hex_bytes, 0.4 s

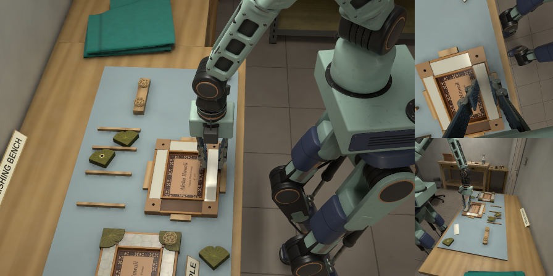R 2 986 828, 1 100 8, 100 0 -7, 26. Base. Camera 1037, -1 74 67, 100 1 0

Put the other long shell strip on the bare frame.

8047FF800800800800BD8800800800
